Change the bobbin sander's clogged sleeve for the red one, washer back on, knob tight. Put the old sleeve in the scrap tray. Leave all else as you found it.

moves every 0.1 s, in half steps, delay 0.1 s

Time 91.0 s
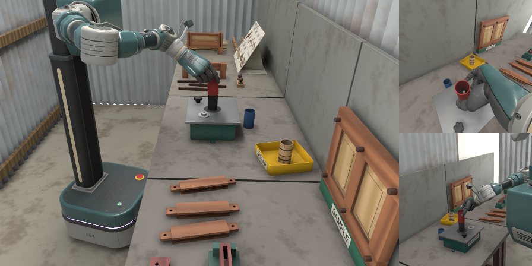C529 R512608546548579538562500422032t515514625i515579626m507543574r490541566l478539559e433559476

Rt500504500i500494500
Rt500504500i500494500
Rt500504500i500500499
Rt500505500i500501500
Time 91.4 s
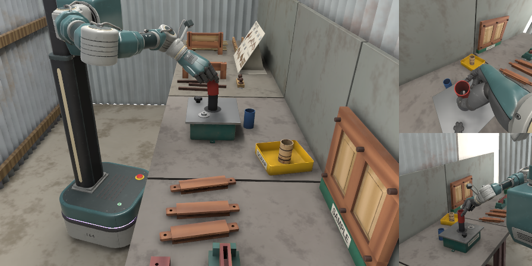C529 R512608546548579538562500422024t515519625i515574625m507543574r490541566l478539559e433559476

Rt500501500i500498500
Rt501516496i502481496m500500499r500500499l501500499
Rt503532489i505465488m500500497r500500497l501500497
Rt504543481i507457480
Rm500500497r500500497
R500498500i505457480m500500497r500500497l501500498
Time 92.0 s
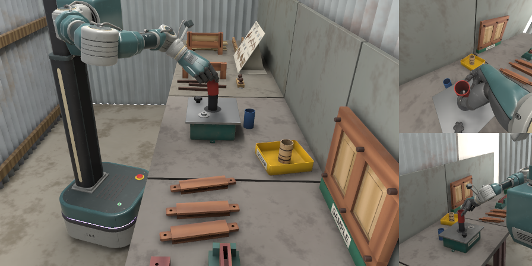C529 R512608546548579538562500422019t515523624i516572625m507543571r490541563l479539557e433559476

R502498499t505541482m500500497l501501498
R502498496m500500497r500500497l500501498
R504498495m500500497l500500498
Rt506542482m500500497r499500497l500500498
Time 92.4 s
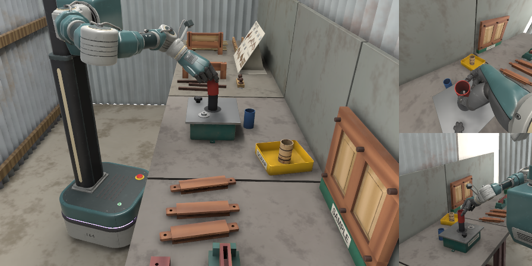C529 R512608546548579538563500422019t515523624i516572625m507543568r491541560l479540554e433559476

hold
Rm500500497r500501498l500501498
hold
R502500499
R502502499m500501499r499501499l500501499
R502508499
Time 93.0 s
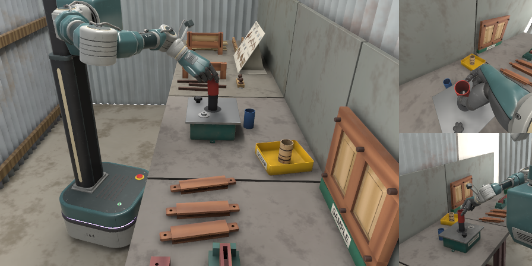C529 R512608546548579539563500422019t516523624i516571625m507544563r490541557l479541551e433559476

R502512499
R502514499
R502518499
R502522499
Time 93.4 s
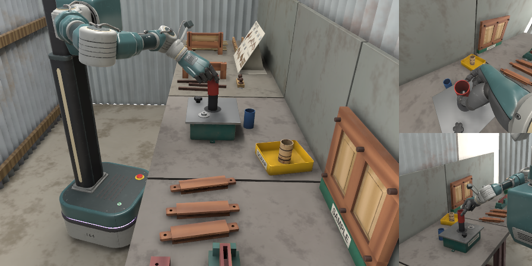C529 R512608546549578539563499422020t517523624i516572625m507544563r490542556l478542551e433560475

R502524499
R500526500
hold
hold
